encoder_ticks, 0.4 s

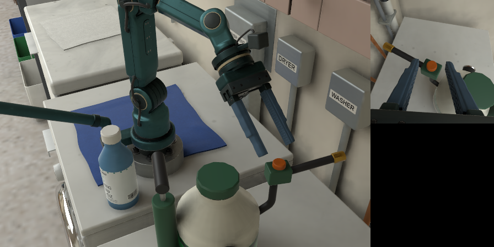R joints -34 -7 114 -42 33 -124, 357 100 278, 77 8 -63, 9 -100 0, 46. Camera 770 -227 702, -74 31 -59, 41 91 -4
1664,1966,3347,1573,2425,635,46

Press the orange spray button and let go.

1465,1754,3447,1547,2643,730,80
